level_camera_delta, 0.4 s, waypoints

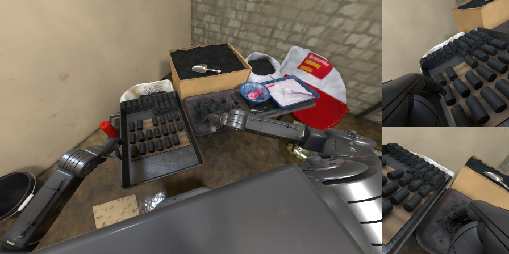R 83 536 346, -24 97 -7, -30 0 96, 74, tips 13 -4 105, 18 83 106, 3 83 105, -11 83 102, -23 82 89. L -300 539 229, 26 96 8, 29 0 -96, 75, tips 13 4 104, 18 -83 105, 3 -83 105, -11 -83 102, -23 -83 88. Base. Camera 682, 0 83 55, 100 0 0

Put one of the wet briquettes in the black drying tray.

R501500500500500500501t500500500i500500500m500500500r500499500l500501500 L501500500500500500501t500500500m500500500r500501501l500501500 B484533506
